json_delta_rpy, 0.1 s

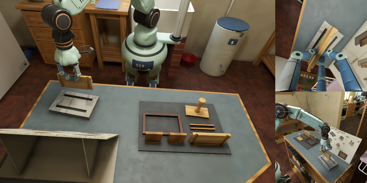R 441 -286 165, 5 -2 -100, 100 -3 5, 6, tips 0 -18 147, 7 5 144, -4 5 146. Base. Camera 944 25 655, -68 -4 -73, -9 100 3

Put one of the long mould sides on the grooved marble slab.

{"arm": {"position": {"x": 0.2, "y": -3.1, "z": -15.5}, "rotation": {"roll": -0.3, "pitch": -0.2, "yaw": -1.1}, "grip": 0.00}}
